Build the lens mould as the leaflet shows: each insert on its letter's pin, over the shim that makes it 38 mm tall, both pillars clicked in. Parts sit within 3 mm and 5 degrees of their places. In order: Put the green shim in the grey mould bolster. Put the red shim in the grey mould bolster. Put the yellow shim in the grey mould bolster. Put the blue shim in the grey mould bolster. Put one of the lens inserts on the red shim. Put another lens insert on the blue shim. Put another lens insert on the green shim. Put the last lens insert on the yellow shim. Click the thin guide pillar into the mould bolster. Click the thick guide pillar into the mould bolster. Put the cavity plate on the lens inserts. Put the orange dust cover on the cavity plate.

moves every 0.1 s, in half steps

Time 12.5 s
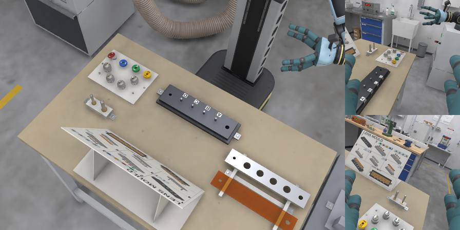C561 R467716498479507403408465517112t519434631i519566631m481566631r481434631e497746618 L589722433405513527525486596112t519566631i519434631m481434631r481566631e660753481

R500500502 L500498502
B503500500
B512502500
B524503500
R497502493 B535505500
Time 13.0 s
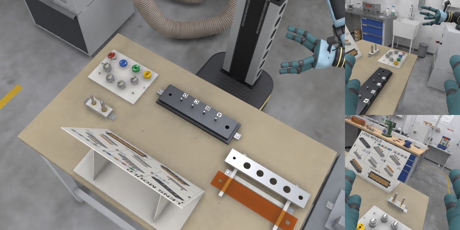C561 R465716493479507403408465518112t519434631i519566631m481566631r481434631e494746613 L586721428405513527525487596112t519566631i519434631m481434631r481566631e658753477

B544506500
L497504493 B550507500
B554507500
B555508500
B554507501
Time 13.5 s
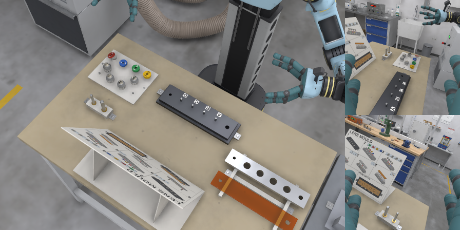C561 R450716466479507403408465517112t519434631i519566631m481566631r481434631e481746589 L572722401405513527525486596112t519566631i519434631m481434631r481566631e645753452

R503498504 B549507501
B542506500
B534504500
B523503500
B511502500
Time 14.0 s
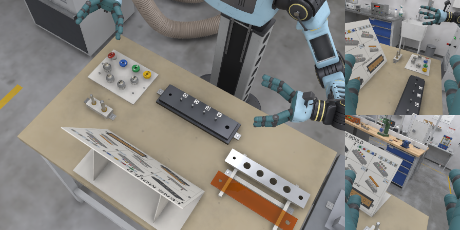C561 R441717449479508403408465517112t519434631i519566631m481566631r481434631e471746570 L563723384405513527525486596112t519566631i519434631m481434631r481566631e635754434

hold
hold
hold
hold
hold
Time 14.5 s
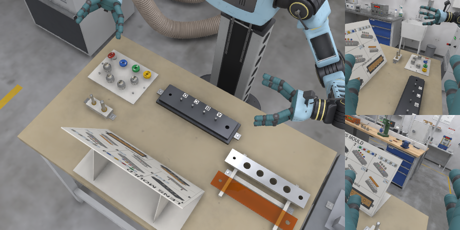C561 R441716449479507403408465517112t519434631i519566631m481566631r481434631e471746569 L563722385405513527525486596112t519566631i519434631m481434631r481566631e634753433

hold
hold
hold
hold
hold
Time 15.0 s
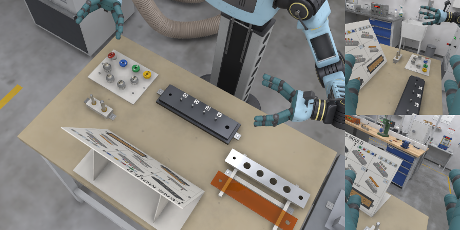C561 R441716449479507403408465517112t519434631i519566631m481566631r481434631e471746569 L563722385405513527525486596112t519566631i519434631m481434631r481566631e634753433

hold
hold
hold
hold
hold
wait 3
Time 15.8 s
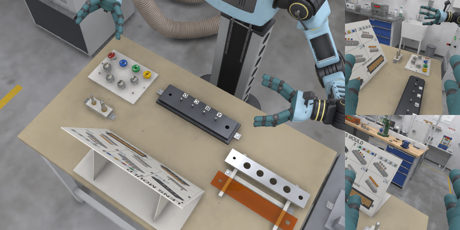C561 R441716449479507403408465517112t519434631i519566631m481566631r481434631e471746569 L563722385405513527525486596112t519566631i519434631m481434631r481566631e634753433

hold
Rt500502500i500498500m500498500r500502500
R498502502t500512500i500488500m500488500r500512500
R501512504504500497500
R503522506507498497500t500511500i500489500m500489500r500511500
R507534507511498494500t500511499i500490499m500490499r500510499
R510542508515496493500t500511497i500489499m500489499r500511499
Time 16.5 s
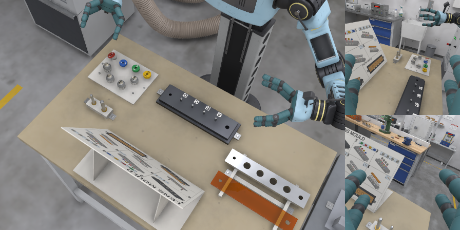C561 R441719450480510403407466516090t519447631i519553632m481553632r481447632e471745570 L563722385405513527525486596112t519566631i519434631m481434631r481566631e634753433

R514550510517496491500t500511491i500489494m500489494r500511494
R514554510519496490500t500517483i500487487m500487487r500513487
R516556511519496490500t500515484i500484483m500484483r500516483
R519556513521496490500t500512488i500486485m500486485r500514485
R521556512521496490500t500508493i500490489m500490489r500510489
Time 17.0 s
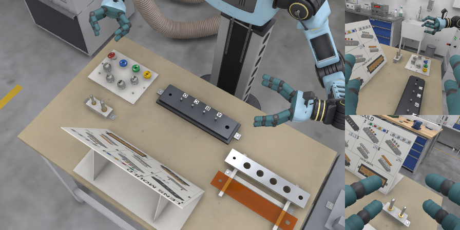C561 R445733452484526405404472508043t519472613i519531616m481531616r481469616e473743574 L563722385405513527525486596112t519566631i519434631m481434631r481566631e634753433

R521558514521496490500t500502497i500492493m500492493r500508493
R521558514519496490500t500502498i500498497m500498497r500502497
R523558516519496490500t500501499i500498498m500498498r500502498
R525558516518496488500i500498499m500498499r500502499e500488512
R528558517521496490500t500505497i500492496m500492496r500508496
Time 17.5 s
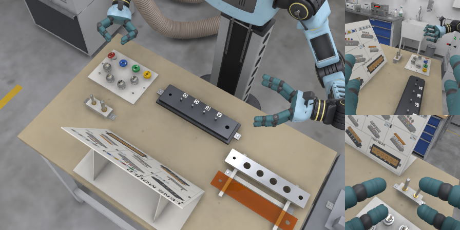C561 R450747454490541409402479502032t519476609i519524610m481524610r481476610e474742576 L563722385405513527525486596112t519566631i519434631m481434631r481566631e634753433

R530558519521496490500t500502499i500498499m500498499r500502499
R530558519521496490500t500500501i500501500m500501500r500499500
R528558517521496490500
R523558516521496490500i500502501m500502501r500498501
R521560514519494490500
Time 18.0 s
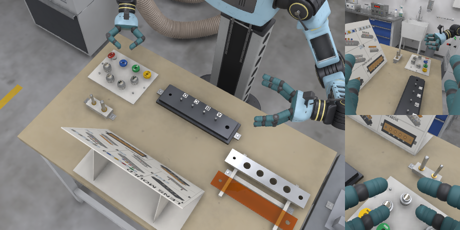C561 R456760458496555417401487496030t519477609i519523609m481523609r481477609e475740578 L563722385405513527525486596112t519566631i519434631m481434631r481566631e634754433

R519560513518494488500
R516560511518496488500
R516558511521496490500
R514554512519496490500
R512550510517496493500
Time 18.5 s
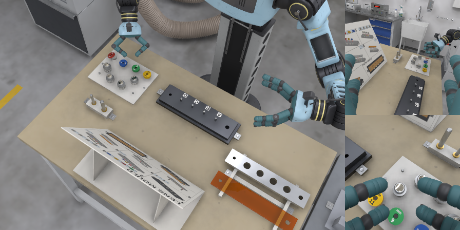C561 R460774460504566425400496491030t519477609i519523609m481523609r481477609e472740577 L563722385405513527525486596112t519566631i519434631m481434631r481566631e634754433

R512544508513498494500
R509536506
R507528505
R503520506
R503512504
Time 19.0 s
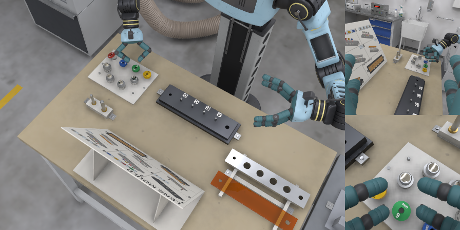C561 R462783462507570429400500490030t519477609i519523609m481523609r481477609e472741576 L563722385405513527525486596112t519566631i519434631m481434631r481566631e634754433

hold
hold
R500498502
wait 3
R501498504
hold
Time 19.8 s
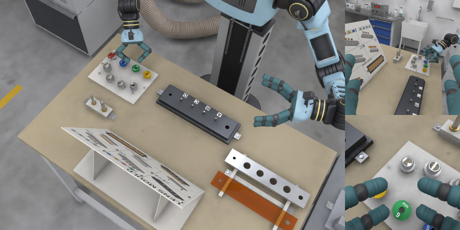C561 R462783462507571429400500490030t519477609i519523609m481523609r481477609e472741576 L563722385405513527525486596112t519566631i519434631m481434631r481566631e634754433

hold
hold
R504516501502498500500
R504534501
R502546502
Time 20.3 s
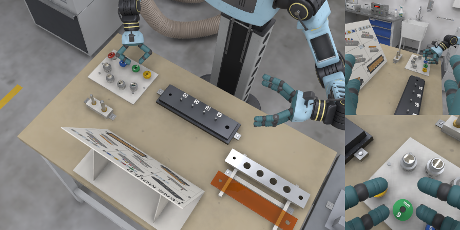C561 R463787462507571430401500490030t519477609i519523609m481523609r481477609e472742575 L563722385405513527525486596112t519566631i519434631m481434631r481566631e634754433

R502546502
R502536502
R500524502t500505500i500495500m500495500r500505500
R501514504
R500508502t500505500i500495500m500495500r500505500
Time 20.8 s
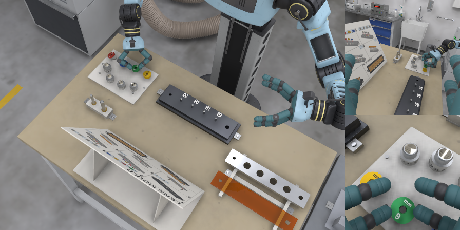C561 R463794462507571430401500490022t519481609i519519609m481519609r481481609e474744574 L563722385405513527525486596112t519566631i519434631m481434631r481566631e634754433

Rt500505500i500495500m500495500r500505500
Ri500495500m500495500r500505500
Rt500502499i500498499m500497499r500503499
Rt500502497i500496497m500495496r500505496
Rt500503496i500494495m500492494r500508494
Rt500503497i500495496m500491494e492492501
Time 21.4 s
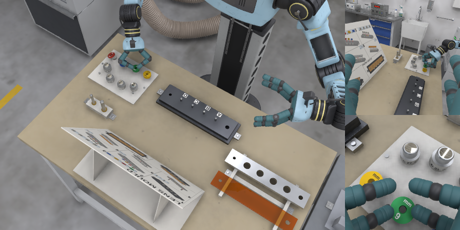C561 R463794462507571430401500490010t519487607i519513607m481518609r481482609e474744574 L563722385405513527525486596112t519566631i519434631m481434631r481566631e634754433

Rt500502499i500497498e474476501
Rr500509495e455460500
Re445450498
R500498502e446450496
R500490502m500492495r500508495e461460497
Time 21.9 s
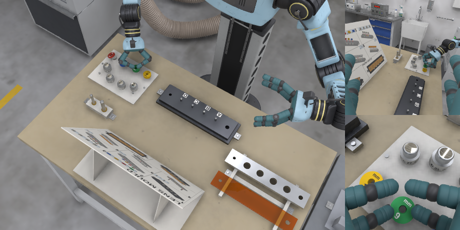C561 R463794462507571430401500490005t519489606i519510605m481518609r481482609e465736574 L563722385405513527525486596112t519566631i519434631m481434631r481566631e634753433

R504480501i500501501
R517468491
R536464477t500499500
R561466456
R580468440
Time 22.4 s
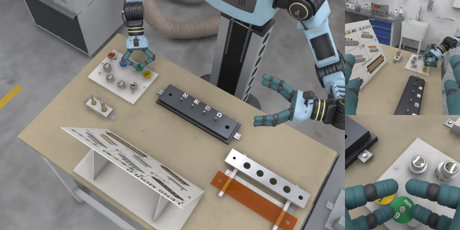C561 R468788458507571430401500490007t519488606i519511605m481518609r481482609e465738572 L563722385405513527525486596112t519566631i519434631m481434631r481566631e634754433

R595472429
R600474426t500501500i500499500
R602478426
R602480426
R603482428
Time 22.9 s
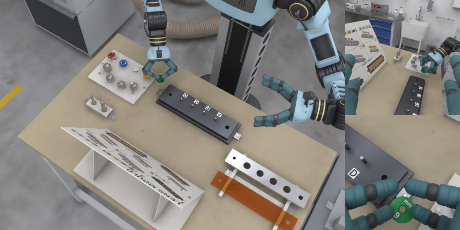C561 R490783440507571430401500490005t519489606i519510605m481518609r481482609e476759553 L563722385405513527525486596112t519566631i519434631m481434631r481566631e634753433

R601484428e557548402
R601486428t500499500i500501500e559538404
R602488426t500499501m500493496e561528403
R603490428r500507496e566520406
R603492428r500508495e565512411
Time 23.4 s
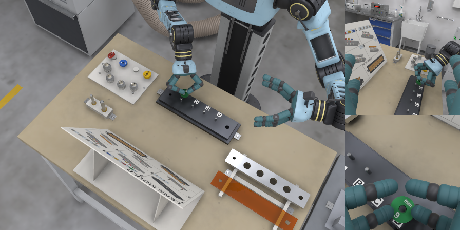C561 R513781423507571430401500490007t519488606i519511605m481518609r481482609e490768530 L563722384405513527525486596112t519566631i519434631m481434631r481566631e634753433

R601496428m500492495e565504415
R599500429t500500499e564496417
R595506431e561490426
R586512439e544484433
R561522458t500501500i500499500e524488455
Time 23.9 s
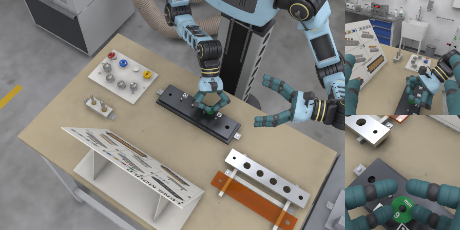C561 R535781406507571430401499490007t519488606i519511605m481518609r481482609e504767511 L564722384405513527525486596112t519566631i519434631m481434631r481566631e634753433

R535528479
R511524496
hold
R498504502
Rt500499500i500501500
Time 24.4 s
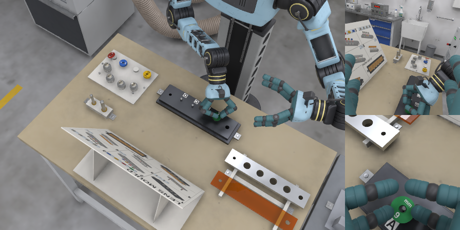C561 R540785403507571430401500490005t519489606i519510605m481518609r481482609e506766509 L563722385405513527525486596112t519566631i519434631m481434631r481566631e634754433

Rm500493496r500507496
Rt500499501
R499500504r500507495
Rt500501500i500499500m500492495r500508495
R497500505
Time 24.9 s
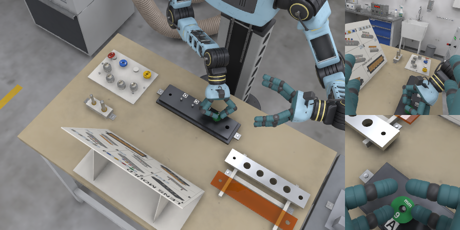C561 R540785403507571430401500490006t519488607i519511605m481518609r481482609e506766509 L563722385405513527525486596112t519566631i519434631m481434631r481566631e634754433

hold
Ri500501500
Rt500499500m500493495r500507495
Rm500493496r500507496
hold
R501502504
R498504502t500501500i500499500m500492495r500508495
R498508502
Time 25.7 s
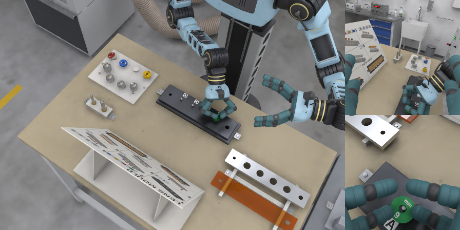C561 R539786403507571430401500490007t519488606i519511605m481518609r481482609e506766509 L563722385405513527525486596112t519566631i519434631m481434631r481566631e634754433

R498510502
R500512502
R500512502t500499500
R500510502i500501500m500493496r500507495
R501510504r500507496
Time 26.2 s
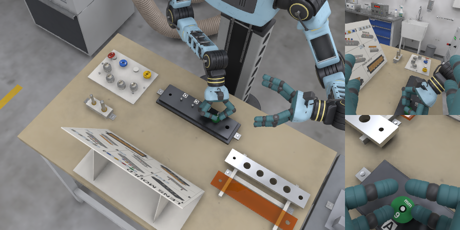C561 R539788402507571430401500490006t519488606i519510605m481518609r481482609e506766510 L563722384405513527525486596112t519566631i519434631m481434631r481566631e634754433

R501512504
R501512504m500492495r500508495
R501508504m500493496r500507496
R501504504t500496502i500504502m500497498r500502498
Rt500492502i500509503m500502499r500498499
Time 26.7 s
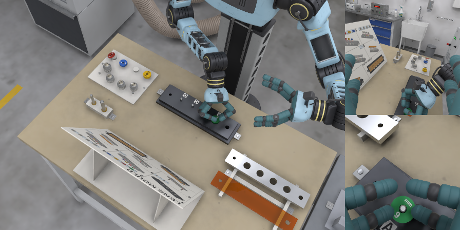C561 R539791402507571430401500490009t519487607i519512606m481518609r481483609e506766510 L563722385405513527525486596112t519566631i519434631m481434631r481566631e634754433

Rt500491502i500510503m500504500r500496500
Rr500495500
Rr500497501
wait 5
R500498502
hold
hold
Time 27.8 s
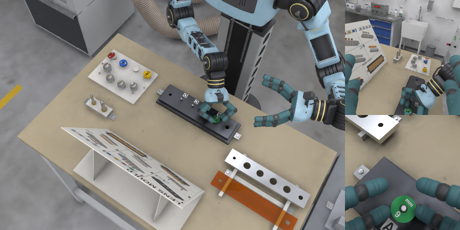C561 R539791402507571430401500490027t519478609i519521608m481522609r481478609e506766510 L563722385405513527525486596112t519566631i519434631m481434631r481566631e634754433

hold
R495480505t500499501i500502501m500501500r500499500
R486464511500502498500
R462456527501512496500t500499500
R437462544503522493500m500501500e484508534
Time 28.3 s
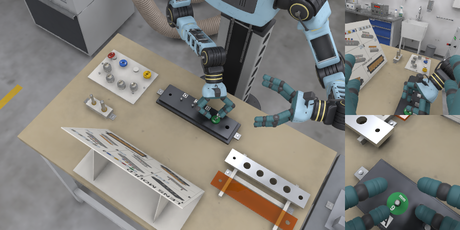C561 R535785405506571430400502494030t519477609i519523609m481522609r481477609e505767511 L564722384405513527525486596112t519566631i519434631m481434631r481566631e634754433

R417470556502534491500e482510546
R410478562504540489500
R406484562504542489500
R406488564504542489500
R404492565504542491500e496506556
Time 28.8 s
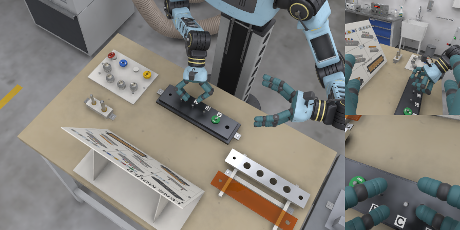C561 R515780419492573432403511523030t519477609i519523609m481523609r481477609e503769524 L563722385405513527525486596112t519566631i519434631m481434631r481566631e634753433

R403494567504544491500e495502552
R403496567504544489500e497500549
R405496569504544489500e499498549
R405498569504544489500e500498545
R405498569506544491500e501496540
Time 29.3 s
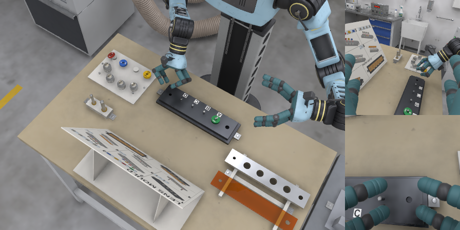C561 R493780434478577440418518554030t519477609i519523609m481523609r481477609e502769536 L563722385405513527525486596112t519566631i519434631m481434631r481566631e634753433

R405500569506544491500e505496538
R405500571504544491500e504496534
R405502571504544489500e506496531
R405502571504542489500e505496526
R405504571506542489500e506496521
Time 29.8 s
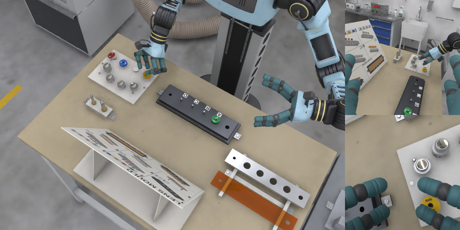C561 R472780450467581451441523577030t519477609i519523609m481523609r481477609e503768544 L563722385405513527525486596112t519566631i519434631m481434631r481566631e634753433

R408504572506544491500e505498515
R408506572506544491500e504498509
R408506572504544489500e503500506
R408508572504544489500
R410508574504544489500
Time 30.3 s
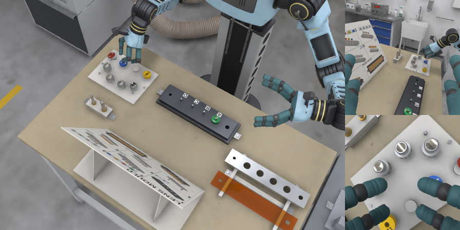C561 R452782466461586466472524593030t519477609i519523609m481523609r481477609e504768547 L563722385405513527525486596112t519566631i519434631m481434631r481566631e634753433

R410510574506542491500e490502490
R412512573506542491500e484502489
R414514571504540491500e480502490
R419516566504534491500e480500490
R433518555503522495500e483498497
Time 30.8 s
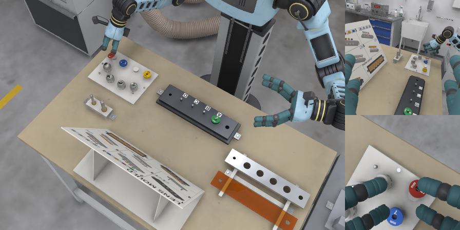C561 R433785482461590480502522598030t519477609i519523609m481523609r481477609e501768545 L563722385405513527525486596112t519566631i519434631m481434631r481566631e634754433

R450520540e489498504
R474514523e495498507
hold
hold
R498500502
hold
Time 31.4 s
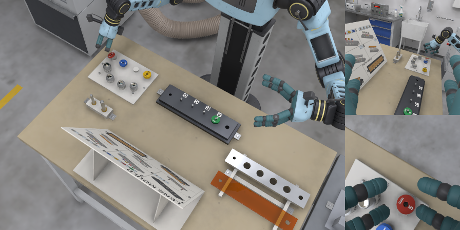C561 R428787486460590482504521598030t519477609i519523609m481523609r481477609e499768545 L563722385405513527525486596112t519566631i519434631m481434631r481566631e634753433

R500502502
R502516502499502504500
R506532501500502510500
R510542500500502512500
R512542498502502510500
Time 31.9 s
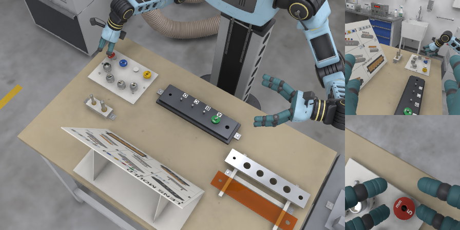C561 R429793485455588483504521598030t519477609i519523609m481523609r481477609e503767547 L563722385405513527525486596112t519566631i519434631m481434631r481566631e634753433

R510534498
R507524497501500504500t500505500i500495500m500495500r500505500
R504514499
R502508502t500505500i500495500m500495500r500505500
Rt500505500i500495500m500495500r500505500
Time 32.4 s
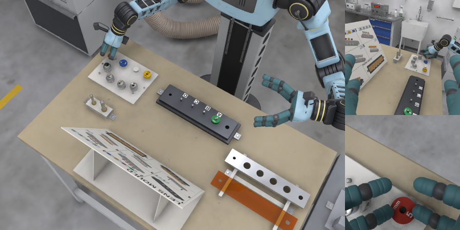C561 R430797485453587484504521598020t519482609i519518609m481518609r481482609e507767548 L563722385405513527525486596112t519566631i519434631m481434631r481566631e634753433

Rt500501500i500499499m500499499r500501499
Rt500501499i500497498m500496498r500504498
Rt500502498i500495497m500494496r500507496
Rt500503498i500495497m500493496r500507496
Rt500503498i500495497m500492495r500508495
R500498502t500502499i500496498m500491495r500509495
